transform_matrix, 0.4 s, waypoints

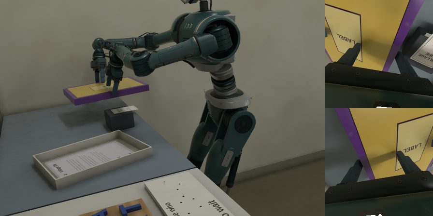R 518 -372 973, 10 37 -92, -30 90 32, 87. L 470 -180 975, 29 -27 -92, -17 93 -33, 87. Base. Camera 530 1618 1385, -16 -94 -29, -98 19 -9
right matrix: -0.949 -0.296 0.105 0.518 -0.240 0.898 0.368 -0.372 -0.203 0.324 -0.924 0.973; gripper: 0.087
left matrix: -0.942 -0.173 0.286 0.470 -0.253 0.928 -0.272 -0.180 -0.218 -0.329 -0.919 0.975; gripper: 0.087
base: 0.000 0.000 0.000

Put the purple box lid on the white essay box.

right matrix: -0.948 -0.304 0.099 0.517 -0.244 0.889 0.388 -0.367 -0.205 0.344 -0.916 0.973; gripper: 0.085
left matrix: -0.943 -0.167 0.289 0.469 -0.253 0.923 -0.291 -0.184 -0.218 -0.348 -0.912 0.975; gripper: 0.085
base: 0.001 0.006 0.004
